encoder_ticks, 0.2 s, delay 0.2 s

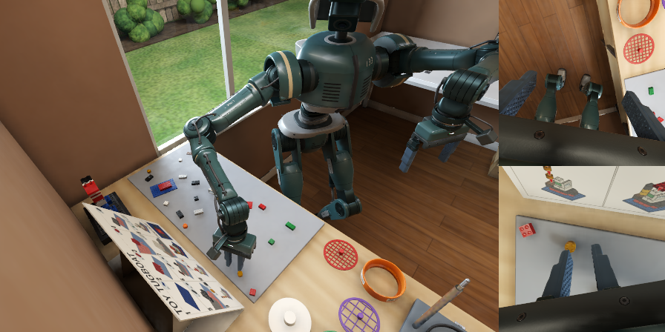R joints 41 69 -49 85 68 -77 49, 464 -503 53, 13 -10 -99, -61 -79 0, 26. L joints 109 14 -93 80 -72 95 -114, 475 21 311, 0 0 -100, 0 -100 0, 110. Torso joints 369. Base. Camera 851 -540 797, -71 18 -68, 28 96 -4
2515,2839,1493,3011,2819,1176,2605,26,3293,2211,994,2962,1231,3132,756,110,369,0,0,2048

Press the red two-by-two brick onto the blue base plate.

2606,2680,1473,2869,2735,1161,2515,26,3293,2211,994,2962,1231,3132,757,110,369,0,0,2048
